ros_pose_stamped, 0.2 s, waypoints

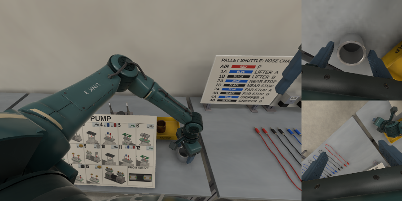R 394 -136 477, 0 0 -100, 0 100 0, 110. L 443 52 43, 0 0 -100, 65 76 0, 74. Base. Head 29 40. Camera 104 41 610, 67 37 -64, 48 -88 0
right_pose: {position: {x: 0.3935, y: -0.1365, z: 0.4769}, orientation: {x: 0.000, y: 1.000, z: -0.001, w: 0.000}}
right_gripper: {position: 0.1100}
left_pose: {position: {x: 0.4433, y: 0.0520, z: 0.0425}, orientation: {x: -0.348, y: -0.937, z: 0.001, w: 0.001}}
left_gripper: {position: 0.0741}
base: {forward: 0.0000, left: 0.0000, turn_left: 0.000}
head: {pan: 0.498, tilt: 0.700}

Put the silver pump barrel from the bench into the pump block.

left_pose: {position: {x: 0.4432, y: 0.0520, z: 0.0426}, orientation: {x: -0.348, y: -0.937, z: 0.001, w: 0.001}}
left_gripper: {position: 0.0341}
